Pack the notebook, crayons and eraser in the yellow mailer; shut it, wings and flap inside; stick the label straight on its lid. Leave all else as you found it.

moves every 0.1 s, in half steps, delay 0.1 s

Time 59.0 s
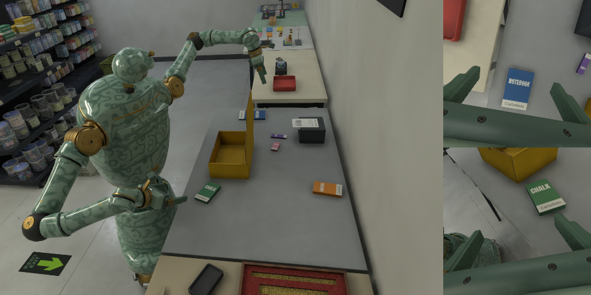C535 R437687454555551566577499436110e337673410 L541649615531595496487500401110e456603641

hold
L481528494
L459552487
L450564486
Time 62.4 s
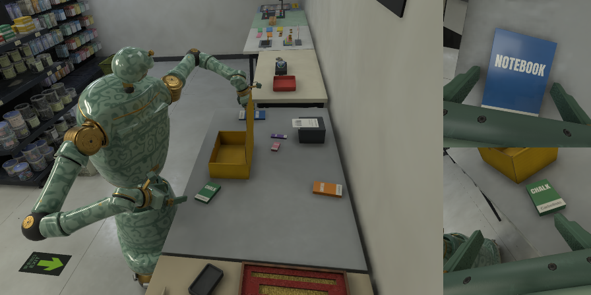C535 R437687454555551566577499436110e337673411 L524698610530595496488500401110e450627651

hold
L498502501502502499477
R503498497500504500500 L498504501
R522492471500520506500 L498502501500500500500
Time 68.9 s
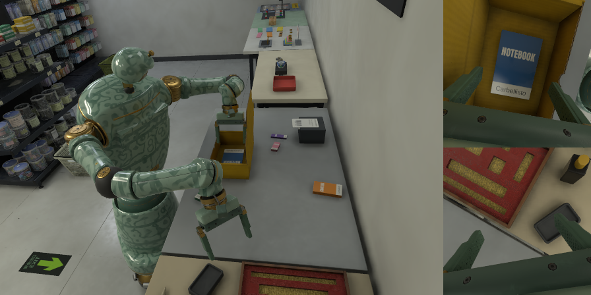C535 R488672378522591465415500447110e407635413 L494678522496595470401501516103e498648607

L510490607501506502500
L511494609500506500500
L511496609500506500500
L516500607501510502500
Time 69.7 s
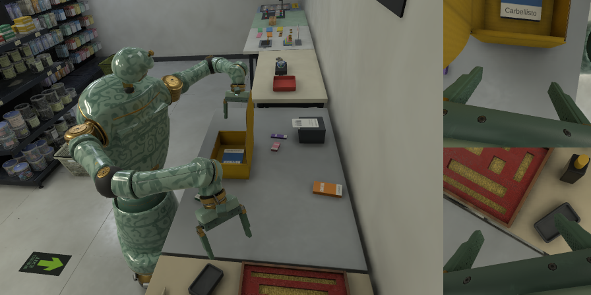C535 R488672378522591464415500447110e407635413 L504676562491595470405500531103e474635640

L601488479502510499500
L601484467502508499500
L599482463502506499500
L595486456
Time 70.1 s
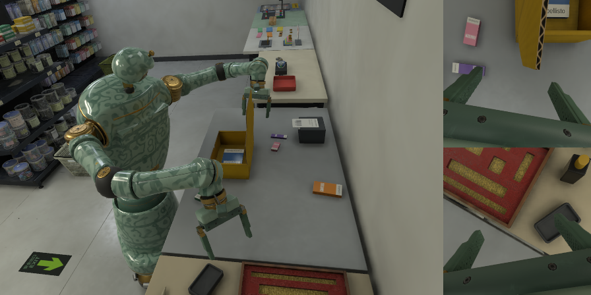C535 R488672378522591464415500447110e407635413 L529672558487595470408499539103e489643624

L584492443501498497500
L560510428501496497500
L532534415
L513548415501500497500
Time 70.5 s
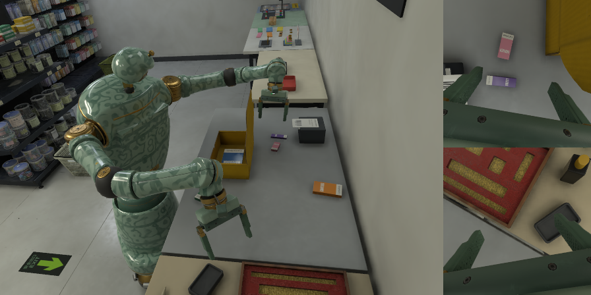C535 R488672378522591464415500447110e407635413 L542675544487595470407499538103e499644606

L508550427499506498500
L506536449499508498500
L500516477
hold
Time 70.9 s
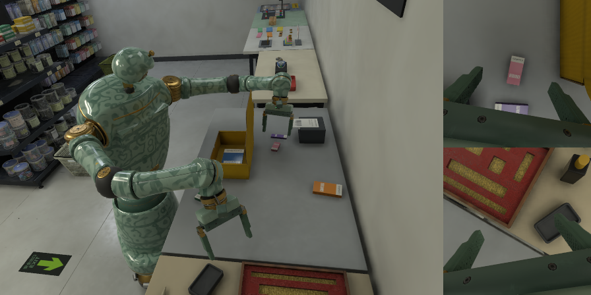C535 R488672378522591464415500447110e407635413 L544683533486595471409499541103e501647598

hold
L499500498
L497512492500500500460
L491534486500498500460
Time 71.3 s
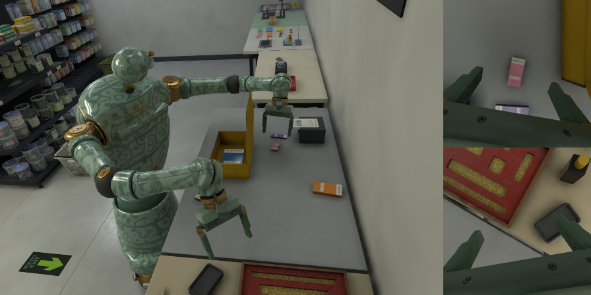C535 R488672378522591464415500447110e407635413 L544684532487595471409500541082e502648597

L490550484499496498474
L492558488
L495552491
L496540495
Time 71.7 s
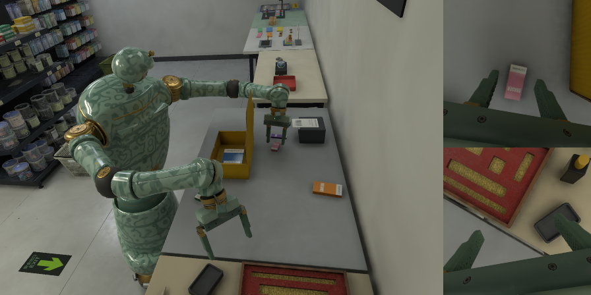C535 R488672378522591464415500447110e407635413 L542696529488595471408500540056e500655597

L497524499
hold
hold
hold
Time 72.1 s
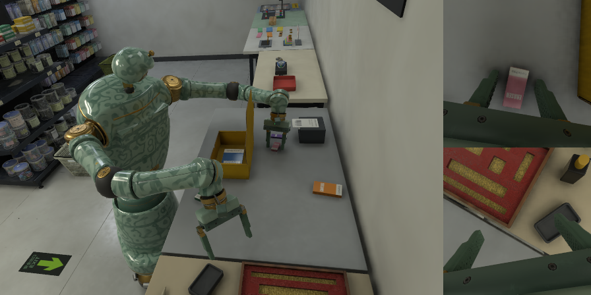C535 R488672378522591464415500447110e407635413 L542699529488595471408500540056e500656597

L500498500500500500468
hold
hold
hold
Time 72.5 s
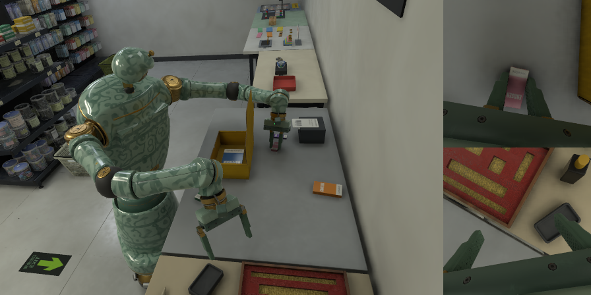C535 R488672378522591464415500447110e407635413 L542699529488595471408500540027e500656597

L498486501
L498464501
L499442503
L499424503500502500500
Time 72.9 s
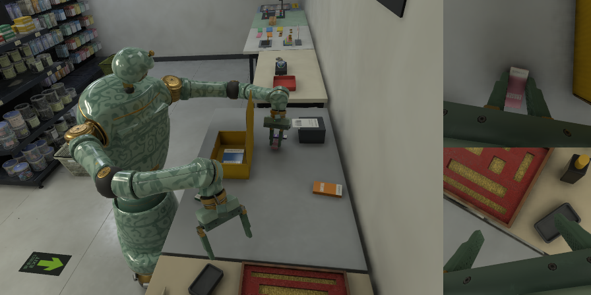C535 R488672378522591464415500447110e407635413 L542692529488595471408500540026e501653597

L499416503500510500500
L499414503500520500500
L496422501500526500500
L496438501500526500500
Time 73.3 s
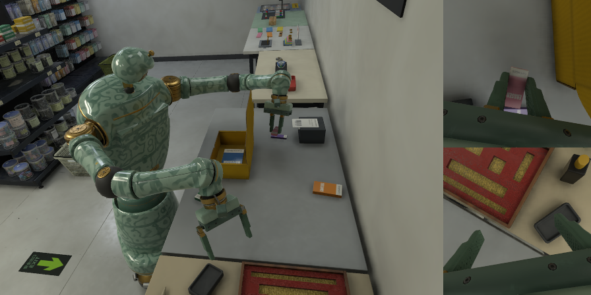C535 R488672378522591464415500447110e407635413 L542676529485595472413501549026e502645595

L498458501500520500500
L498480501
hold
hold
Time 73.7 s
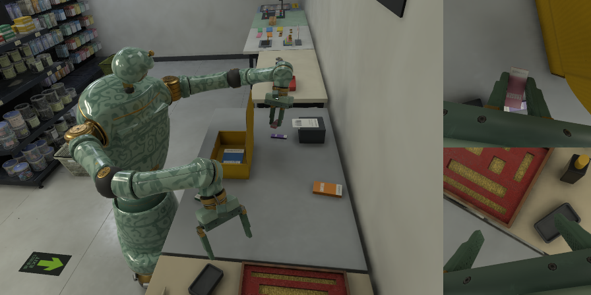C535 R488672378522591464415500447110e407635413 L542669529481595473419501559026e503638593

hold
B501498506
B503495517
B505491530
B507487541
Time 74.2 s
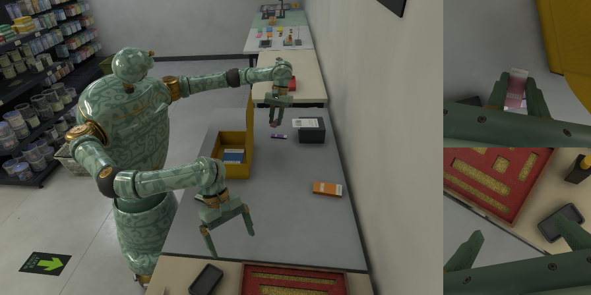C535 R494672380524591465417500444110e413635413 L542669534482595473417501556026e501638597

B509484551
B510481559
B512479567
B513478571
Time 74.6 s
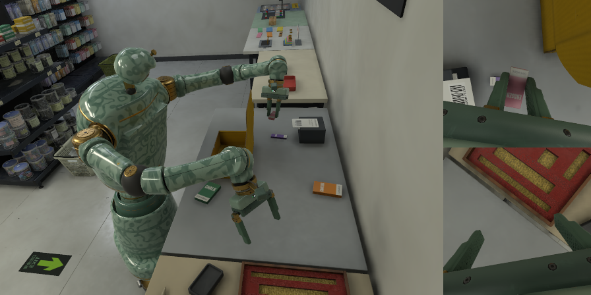C535 R519672395529591470427500431110e435635414 L541669554487595470409501541026e489638610

B513477574
B514477576
L498498501 B514477575
B513478573
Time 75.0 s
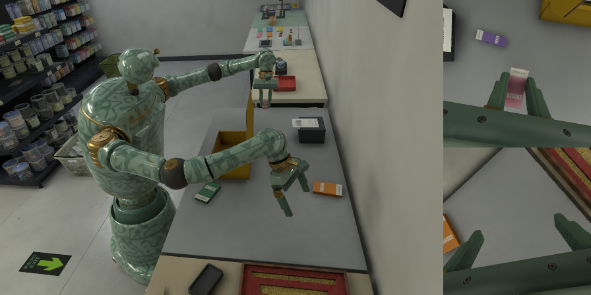C535 R545672418534591476442500418110e457635419 L535669578493595468403501522026e475638621

B512480568
B511482560
B509484550
B507487542
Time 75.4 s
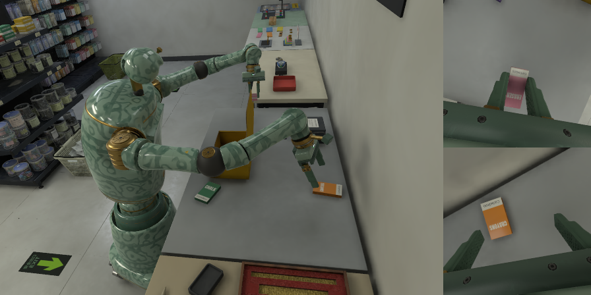C535 R569672450539591484462500407110e485635432 L523669604501595467400501500026e453638633

B505490531
L498498501501500502500 B503494519
hold
hold
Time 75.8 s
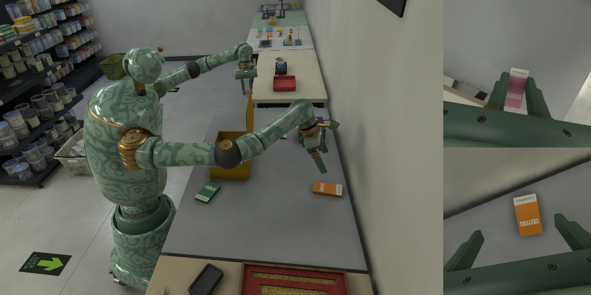C535 R576672462540591487470500405110e491635436 L518669612503595468400500492026e447638635

hold
hold
R499502498500500500476 L496500495
R502526489e497506492 L486502467500504500500
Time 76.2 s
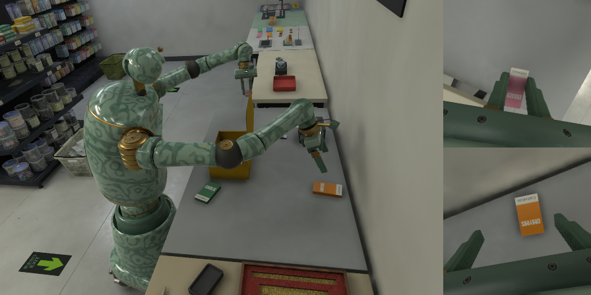C535 R576672462540591488470500405110e491635436 L517669612502595468400500491026e447638635

R505552477500502500500e497512486 L476506437500508500500
R506568470500504500500e497522484 L468508416500510500500
R507576472500504500500 L466510408500512500500
R508574480 L462510405498512501500
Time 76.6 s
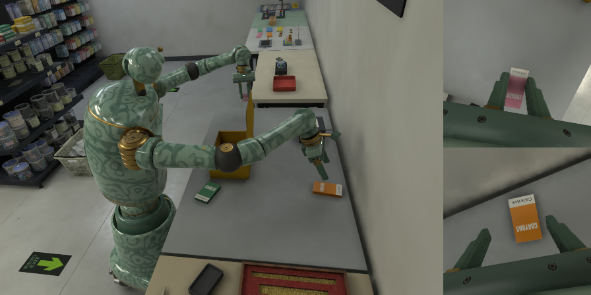C535 R577685457540591487468500405086e491640433 L512671597501595468400500497026e447642635

R509568488 L462508403498512501500
R506552494 L464508403498512501500
R501534497 L464508404498510501500
R498516501 L466506404500510500500
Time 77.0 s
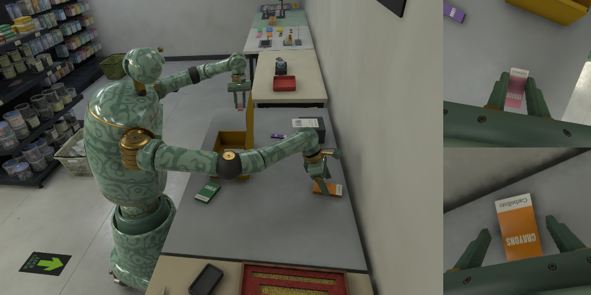C535 R579698455539591486468500405086e490647435 L505673576498595468400500506026e451646631

R498504501 L468506403499508498500
L470506402497508499500e535526456
L471504404498506501500e537524449
L473502404498504501500e540516444
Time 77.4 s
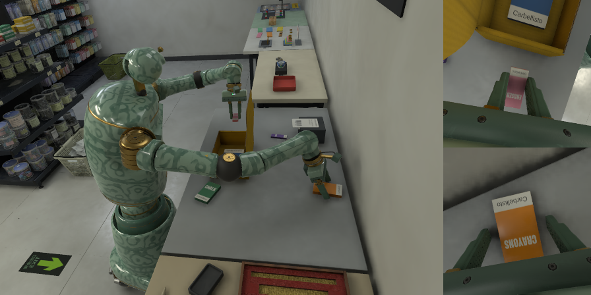C535 R579700455540591486468500405086e490647435 L498675555496595468401500513026e459651621

L474502403500504500500e540514439
L474504403500504500500
L475502405498504501500
L477502417498504501500
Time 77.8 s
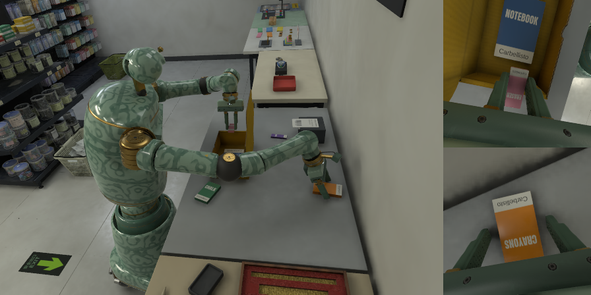C535 R579700455539591486468500405086e490647435 L494676536495595469401500515026e466653610

L481500435499504498500
L489500463499502498500
L496500489
hold
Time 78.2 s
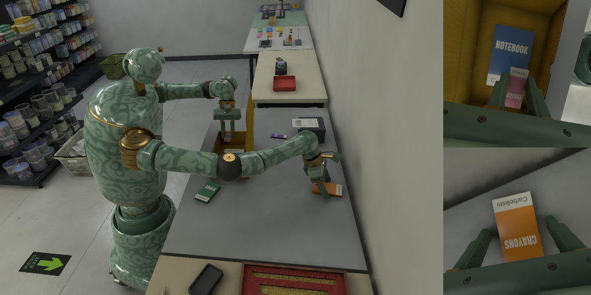C535 R579700455540591486468500405086e490647435 L490676521494595469402500517026e471653600

L498498501
R500498500500500500469
hold
R498498501
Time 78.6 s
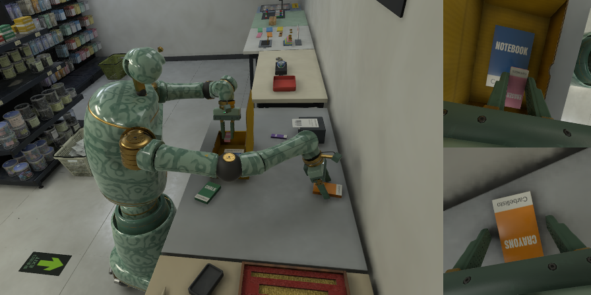C535 R579700455539591486468500405060e490647435 L490676521494595468402500517026e471653600

hold
R497494499 L500504500
R499466498 L505526502
R496436499 L510552503
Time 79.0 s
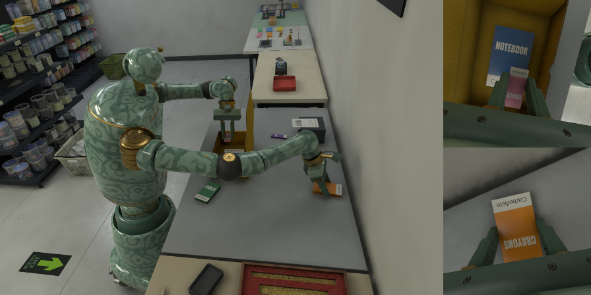C535 R579699455539591486468500405058e491645435 L491677521494595468402500517026e470655600

R479420495 L506568500e485548501
R461418484 L501570496
R433444473500498500500 L498556494
R412476465 L497536499500498500500
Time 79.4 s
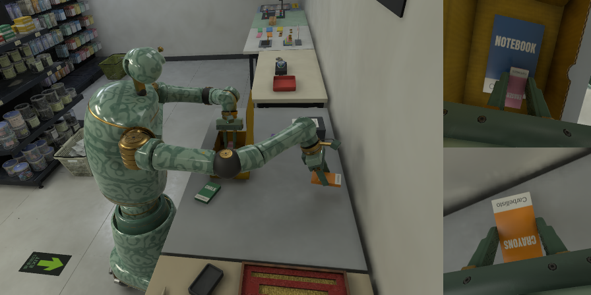C535 R575684453540591486468500405058e489639428 L492691521494595468402500517026e468663600

R401490460501498502500 L498518501
R399490459501498502500
R399490459501498502500
R397492460501498502500
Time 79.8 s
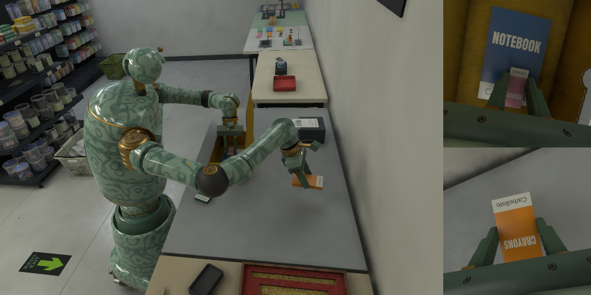C535 R555680446540591487470500405058e478637407 L492696521494595468401500517026e467666600

R397492460501498502500
R402492462501498502500
R412492465501498502500
R427494473501498502500
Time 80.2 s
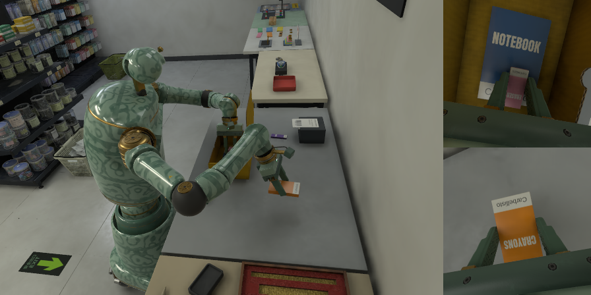C535 R533678437541591488471500404058e462637391 L492696521494595468401500517026e467665600

R456498484
hold
hold
hold
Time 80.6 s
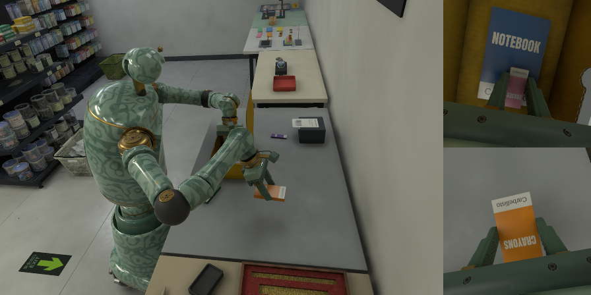C535 R523677433540591489472500404058e454637386 L492696521494595468401500517026e467665600

R473478514 L497498499500500500515
R446458527 L497494499
R430446537500498500500 L498470501
R425444541 L499444503
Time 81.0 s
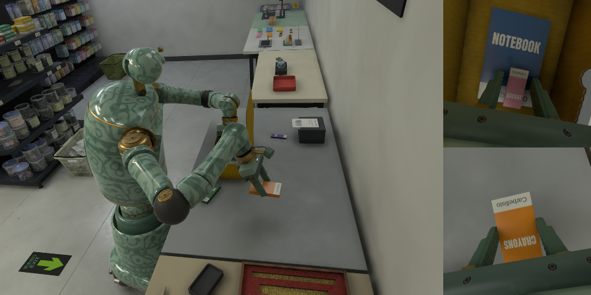C535 R516671437540591489472500404058e453634385 L492695521494595468401499517041e467664600

R424442542 L499424509
R422442542499498503500 L502412523
R422442542 L505424549502496499500e498456530
R424444544 L509444573504494499500
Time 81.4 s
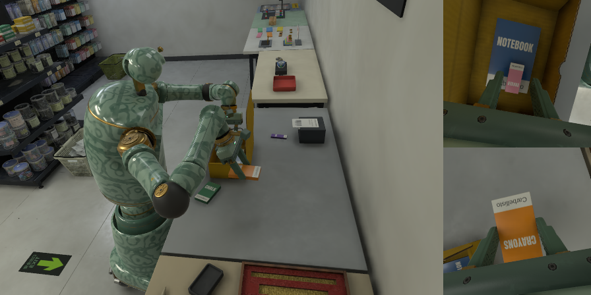C535 R499659446540591489474500404058e456628387 L492678525495595468401500516041e469653604

R428452555500498500500 L513456586504492501500
R435466567500496500500 L521458590504492501500
R455494582501496502500e566456566 L532456584504492501500
R479522590501496502500e573470580 L543454574504490501500
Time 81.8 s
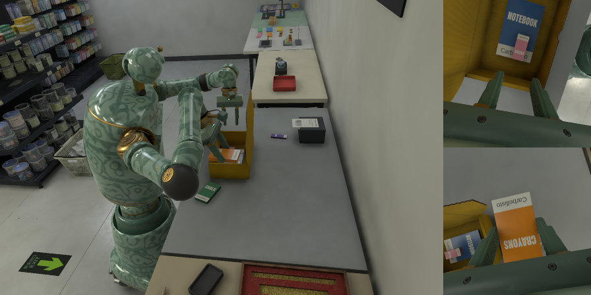C535 R486650457541591490475500403058e463621394 L495669541497595470401500511041e465647614

R498544592501496502500 L555452567504490501500
R512554589500494500500e568506586 L564450560504490501500
R517558585500494500500e556508582 L566446555506488498500
R515558584 L565448551506490498500
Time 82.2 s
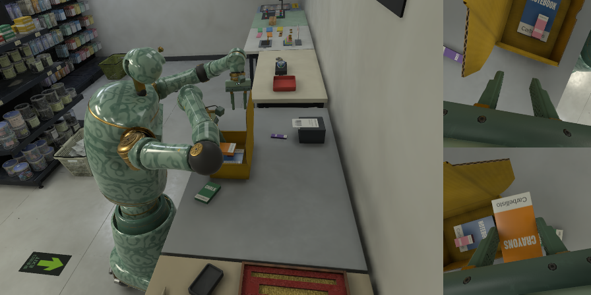C535 R485660478541591490479499402058e481618416 L509657558498596473400499503041e463633618

R515558586502496499500 L568448550506490498500
R517556583502494499500e535520581 L569448552506488500500
R515550573502494499500e525514570 L569446552506488500500
R510540560 L566448549506490498500
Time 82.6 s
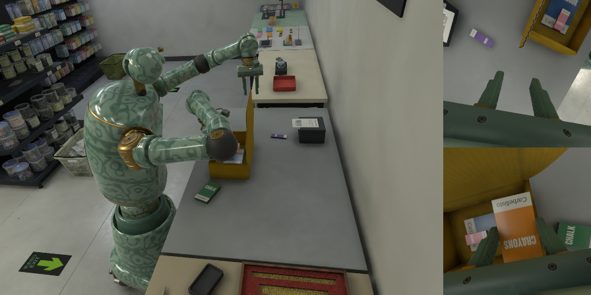C535 R489672496541591491481499402058e489622434 L524645570500597476400498494041e465619611

R506524534 L560456543506492498500
R502508512502498499500 L549464536506492498500
L526478519
L508492506
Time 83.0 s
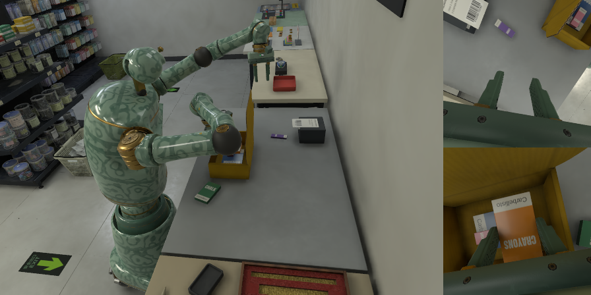C535 R490677502541591492483500402058e490624438 L535637579502598478401499488041e468610598

hold
hold
hold
hold
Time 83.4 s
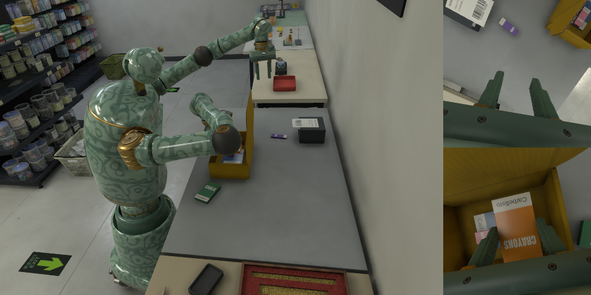C535 R490677502541591493483500401058e490624438 L536637579502598479401499488041e468610597

R498498501
L499500498
hold
L497498499
hold
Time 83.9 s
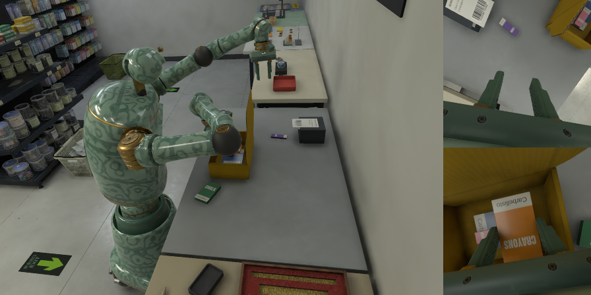C535 R490677502541591493483500401058e490624438 L536637579502598479401500488041e468610597

hold
R507526502
R513554502500498500500e504528499
R511568500e504528501
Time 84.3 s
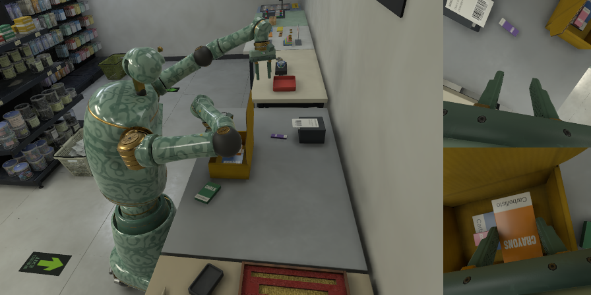C535 R492683503541591493483500401058e491627438 L536637579502598479401500488041e468610597

R506568500e503522503
R504554501e502512506
R500536500e501510504
R497518499e501508502
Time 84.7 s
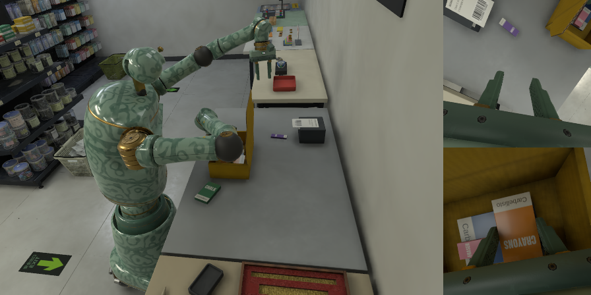C535 R493695503541591493483500401058e492631439 L535637579502598479401500488041e468610597

hold
hold
R498498501500500500513
hold
hold
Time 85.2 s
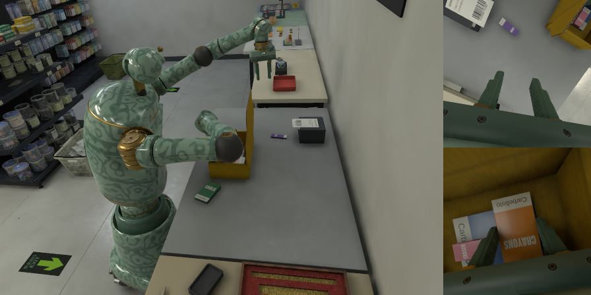C535 R493696503541591493484500401062e492631439 L536637579502598479401500488041e468610597

hold
R500494500
R496470499
R491440499
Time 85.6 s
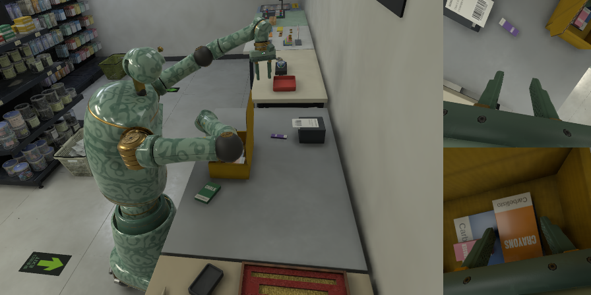C535 R493695503541591493483500401071e492631439 L536637579502598479401500488041e468610597

R485416495500496500500
R486406486500488500500
R494408466498476501500
R500416447497464503500
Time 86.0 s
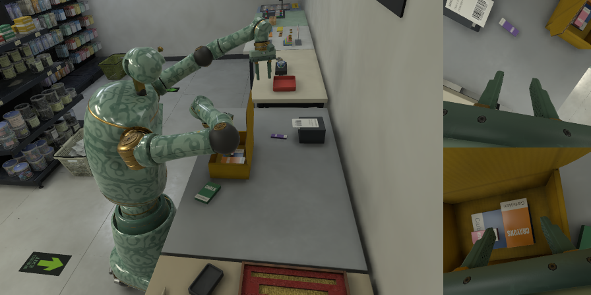C535 R491676501542591496490500400071e489621436 L536637579502598479401500488041e468610597

R505420435497458503500
R506426432499456503500
R508426432498454501500
R508426432498454501500
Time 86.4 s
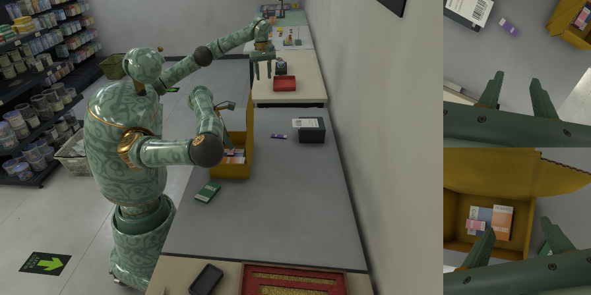C535 R492659486539592508523499403071e478614413 L536637579502598479401500488041e468610597

R511428435496452501500
R517432441496452501500
R528440452497450503500
R539450465497450503500
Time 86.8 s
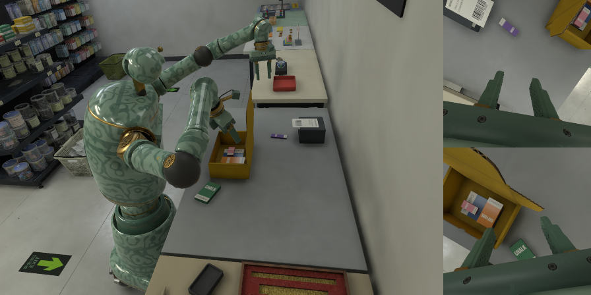C535 R496644473533592521556499417071e463615396 L535637579502598479401500488041e468610597

R551460482496450501500
R562470495497450499500
R573480508498450501500
R581488518496452501500
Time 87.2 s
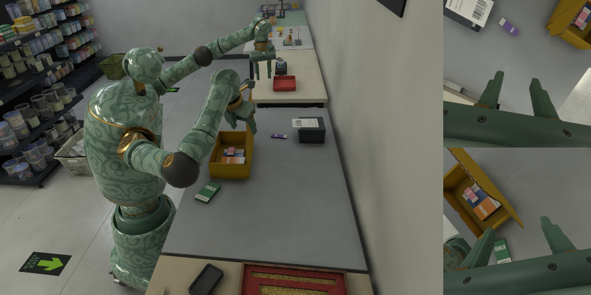C535 R508636469521593530583499445071e462615395 L535637579502598479401500488041e468610597

R588494526496452499500
R592496531497450499500
R593498531498450501500
R590498532498452501500
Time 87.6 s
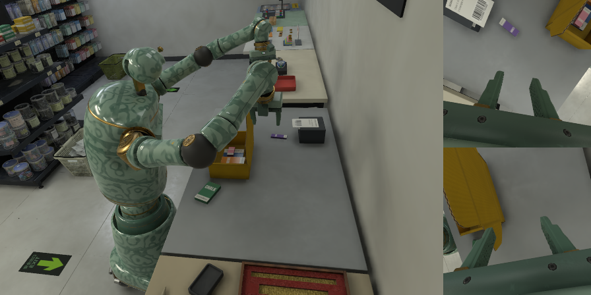C535 R528634475507594535598500480071e473611408 L536637579502598479401500488041e468610597

R580498529497458499500
R565498522497466499500
R534500511497480499500 L497498499
R510500505
